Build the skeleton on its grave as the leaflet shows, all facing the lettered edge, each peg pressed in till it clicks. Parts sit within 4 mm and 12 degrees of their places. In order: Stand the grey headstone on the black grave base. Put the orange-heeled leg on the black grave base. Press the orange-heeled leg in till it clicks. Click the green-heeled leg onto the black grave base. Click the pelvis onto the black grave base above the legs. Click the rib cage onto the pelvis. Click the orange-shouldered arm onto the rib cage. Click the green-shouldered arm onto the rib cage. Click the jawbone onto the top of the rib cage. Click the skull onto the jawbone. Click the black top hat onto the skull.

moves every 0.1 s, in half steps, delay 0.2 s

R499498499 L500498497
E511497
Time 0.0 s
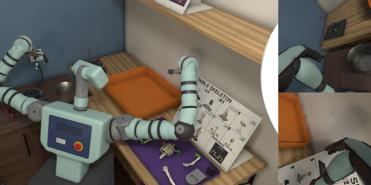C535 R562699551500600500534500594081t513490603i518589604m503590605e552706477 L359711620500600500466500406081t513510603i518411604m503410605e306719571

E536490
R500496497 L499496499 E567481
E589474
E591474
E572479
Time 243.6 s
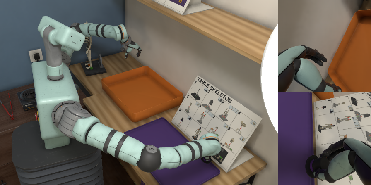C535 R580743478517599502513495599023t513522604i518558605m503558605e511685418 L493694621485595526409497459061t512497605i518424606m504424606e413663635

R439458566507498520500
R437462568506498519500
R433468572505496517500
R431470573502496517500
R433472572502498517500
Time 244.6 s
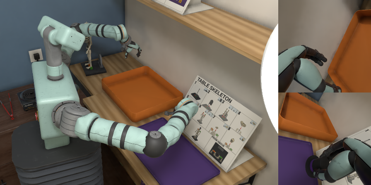C535 R545725518483598509511493599023t513522604i518558605m503558605e516677426 L493694621485595526409497459061t512497605i518424606m504424606e413663635

R434484570495496515500
R433484572493496517500
R434486570491496517500
R437488568488496516500
R444488561485496516500
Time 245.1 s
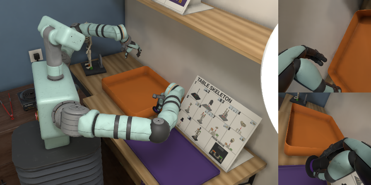C535 R527721539468595503509500600023t513522604i518558605m503558605e519675442 L493694621485595526409497459061t512497605i518424606m504424606e413663635

R455490549484496515500
R473492527488496508500
hold
hold
hold
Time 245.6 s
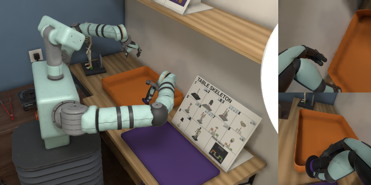C535 R515719552457590490504513599023t513522604i518558605m503558605e519673461 L493694622485595526409497459061t512497605i518424606m504424606e413663635

Rt500515496i499489497
hold
R500498497
hold
hold
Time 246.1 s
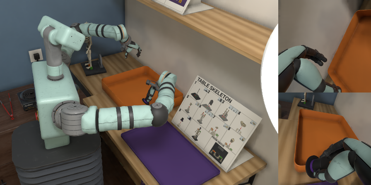C535 R516719551457590490504513599023t512522604i517558605m503558605e519673461 L493694621485595526409497459061t512497605i518424606m504424606e413663635

hold
R496496501497500503500
R491496505494498505500 Lt500498500i500501500m500502500
R491496505496498504500 L499496493503504503500t500496500i500503500m500505500
L501498486506508503500
L504498472511516506500t500496500i500503500m500505500
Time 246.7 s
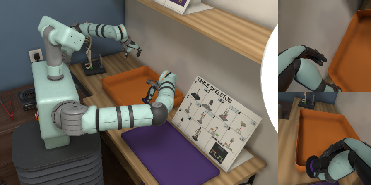C535 R515719552455588487503516599023t512522604i517558605m503558605e519673464 L493694621485595527409497460059t513496605i518425606m504425606e413663635

L507500454517524509500t500497500i500504500
L509504435521530514500t500497500
L513506421522532515500t500497500i500501500m500502499
L514508412522530515500t501486498i500507499m500505498
L515508409521528514500t500498500i500502500m500501500
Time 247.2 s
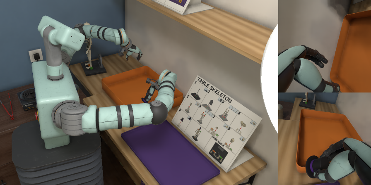C535 R515719552455588487503516599023t512522604i517558605m503558605e519672464 L494695610484589544402493479048t513491605i518430606m504431606e424663632

L515510406518528514500t500503500i500499500m500498500
L513510404518526514500i500497500
L515510403518524514500i500499500e586492446
L516512402516524512500e584494438
L518514403518524511500e580492428
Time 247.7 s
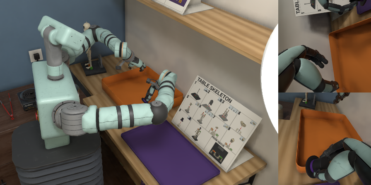C535 R515719552455588487503516599023t512522604i517558605m503558605e519673464 L499698585488576564402481503046t513489605i518431605m504431605e447660620

L516514405519524512500e575492422
L515516406519524512500e568500420
L515518406518526511500e560498414
L514522412519528512500e550496415
L514522417521528514500e542510419
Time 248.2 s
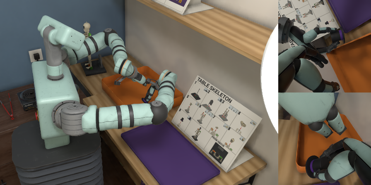C535 R515719552455588487503516599023t512522604i517558605m503558605e519672464 L504703559496561579408467520047t513490605i518431605m504431605e467657597

L515526427522530512500e535526428
Rt503515496 L514528438522532512500m500498501e526526439
L511528458521530511500e518532460
L507526475517526509500
L503520492511518506500
